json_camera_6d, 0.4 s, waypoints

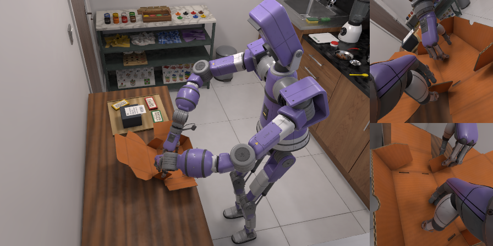R -62 174 1542, 1 70 71, -52 61 -60, 49, tips 15 15 125, 21 77 126, 4 80 126, -12 80 121. L -108 236 1392, -19 75 63, 27 66 -70, 20, tips 15 -29 124, 24 -64 125, 6 -64 125, -10 -40 66. Base. Camera 2030, 2 -74 -67
{"right": {"position": [-0.062, 0.174, 1.542], "rotation": [0.856, 0.362, -0.370, -0.517, 0.611, -0.600], "gripper": 0.049, "thumb": [0.015, 0.015, 0.125], "index": [0.021, 0.077, 0.126], "middle": [0.004, 0.080, 0.126], "ring": [-0.012, 0.080, 0.121]}, "left": {"position": [-0.108, 0.236, 1.392], "rotation": [0.943, -0.041, 0.330, 0.275, 0.655, -0.704], "gripper": 0.020, "thumb": [0.015, -0.029, 0.124], "index": [0.024, -0.064, 0.125], "middle": [0.006, -0.064, 0.125], "ring": [-0.010, -0.040, 0.066]}, "base": [0.000, 0.000, 0.000]}

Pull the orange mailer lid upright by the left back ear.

{"right": {"position": [-0.061, 0.181, 1.551], "rotation": [0.856, 0.364, -0.368, -0.517, 0.631, -0.578], "gripper": 0.057, "thumb": [0.015, 0.015, 0.125], "index": [0.022, 0.091, 0.126], "middle": [0.003, 0.084, 0.127], "ring": [-0.012, 0.080, 0.122]}, "left": {"position": [-0.110, 0.237, 1.392], "rotation": [0.943, -0.042, 0.330, 0.275, 0.656, -0.703], "gripper": 0.009, "thumb": [0.015, -0.035, 0.124], "index": [0.024, -0.059, 0.125], "middle": [0.006, -0.057, 0.125], "ring": [-0.010, -0.040, 0.067]}, "base": [0.000, 0.000, 0.000]}
